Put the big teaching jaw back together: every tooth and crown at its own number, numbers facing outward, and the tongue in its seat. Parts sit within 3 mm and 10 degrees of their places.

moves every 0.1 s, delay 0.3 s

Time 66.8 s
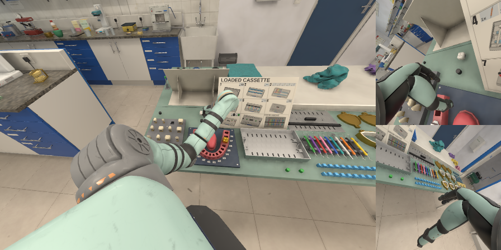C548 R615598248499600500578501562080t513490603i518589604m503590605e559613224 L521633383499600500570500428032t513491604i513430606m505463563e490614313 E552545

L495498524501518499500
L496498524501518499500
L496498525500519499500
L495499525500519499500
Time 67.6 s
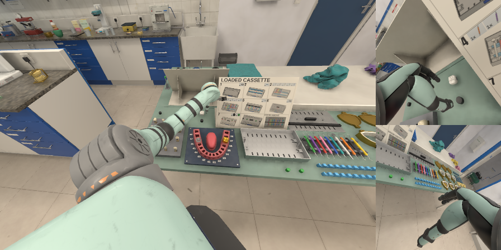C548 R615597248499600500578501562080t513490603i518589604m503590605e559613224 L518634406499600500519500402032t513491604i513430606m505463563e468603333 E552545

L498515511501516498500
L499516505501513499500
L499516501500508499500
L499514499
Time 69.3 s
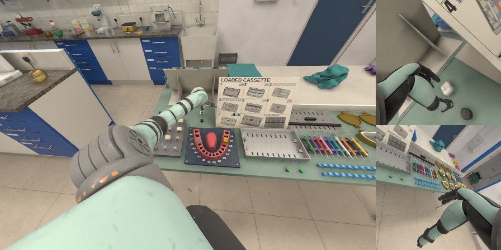C548 R615598248499600500578501562080t513490603i518589604m503590605e559613224 L516647416500600500481500402032t513491604i513430606m505463563e462598337 E552545

L499511507
L499510501t500498500i500502500
L500510499t500496500i500503500m500500499
L500509498t500492499i500507499m500500498
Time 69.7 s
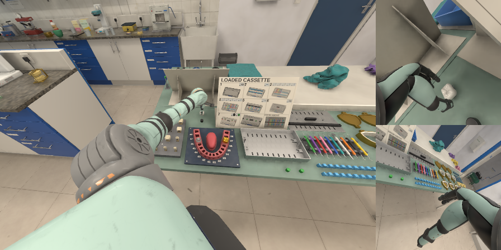C548 R615597248499600500578501562080t513490603i518589604m503590605e560613224 L516651421499600500481500402032t513491604i513430606m505463563e469595339 E552545

L500506498t500499500i500501500m500500499
L500503498m500500501
L500500498m500500501
hold
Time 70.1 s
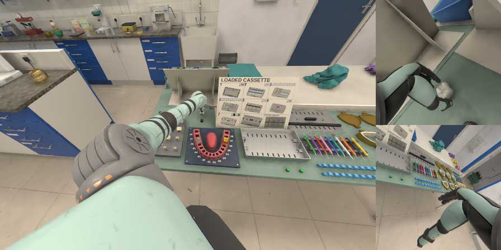C548 R615597248499600500578501562080t513490603i518589604m503590605e559613224 L516657423500600500481500402028t513489604i513432606m505463562e473595339 E552545

hold
L499498499500501499500
L499499499t500497500i500503500
Lt500494500i500505500
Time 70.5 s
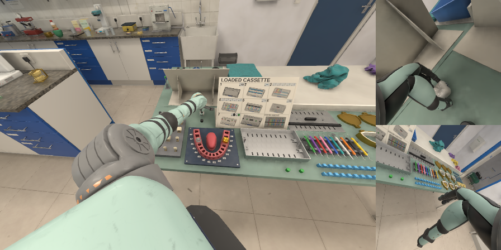C548 R615597248499600500578501562080t513490603i518589604m503590605e559613224 L516659423499600500481500402028t513488604i513433606m505463562e473595339 E552545

Li500505500
Lt500495500i500505500
Lt500496500i500506500
Lt500496500i500506500
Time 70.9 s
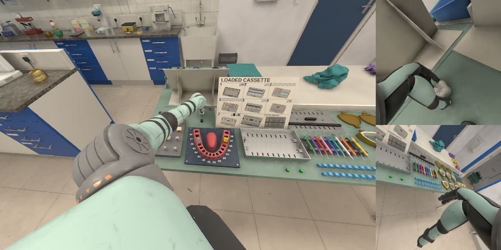C548 R615597248499600500578501562080t513490603i518589604m503590605e559613224 L516659423500600500480500402023t513485604i513436606m505463562e473595339 E552545

Lt500496500i500506500
Lt500499499i500503499
Lt500494499i501508498m500500499
Lt501488497i502512496m500500497
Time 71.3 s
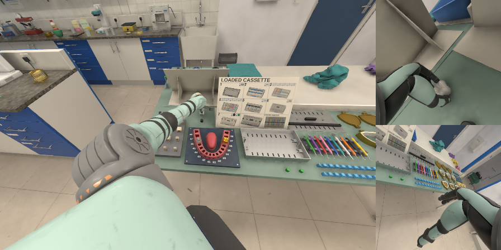C548 R615597248499600500578501562080t513490603i518589604m503590605e559613224 L516659423500600500480500402017t513481605i513441606m505463562e473595339 E552545

L499497498t501486497i502513496
L499493498t501486497m500500497
L500489498m500500497
L500483498
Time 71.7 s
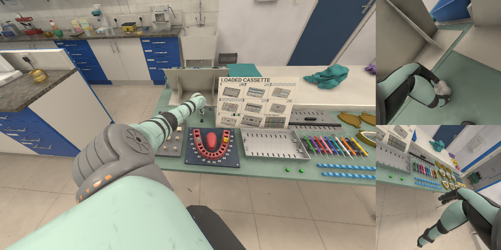C548 R615598248499600500578501562080t513490603i518589604m503590605e559613224 L516659423500600500480500402015t513481604i513443605m505463560e473595339 E552545

L499478499500501500500m500500497
L499478499500506500500
L500480498500511500500
L499479497500514500500m500500498
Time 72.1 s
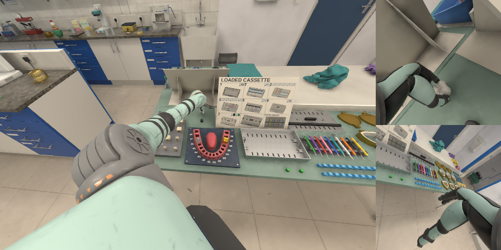C548 R615598248499600500578501562080t513490603i518589604m503590605e559613224 L516656423500600500480500402015t513480604i514443605m505463557e471595339 E552545

L499477497500517500500
L498476496500518500500
L498475495500517500500m500499498e486489506
L496476493500517500500
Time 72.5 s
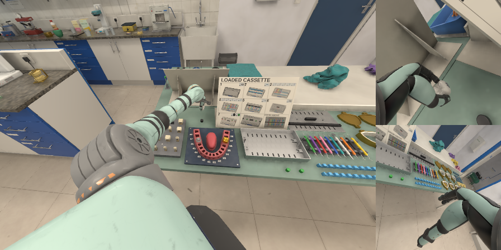C548 R615598248499600500578501562080t513490603i518589604m503590605e559613224 L515646422500600500463500407015t513480604i514443605m505463555e465594340 E552545

L495478491499518500500
L494480488499518499500
L492484484500517499500
L490490482500517500500
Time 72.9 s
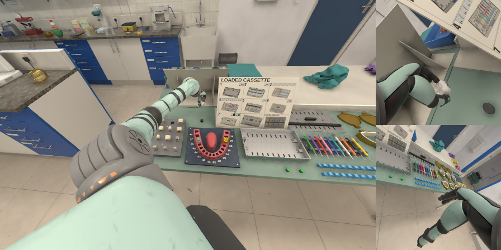C548 R615598248499600500578501562080t513490603i518589604m503590605e560613224 L514636420500600501440500420015t513480604i514443605m505462553e458590342 E552545

L489494480499517500500
L489497479499518500500
L489498480500517500500
L491498484500513500500
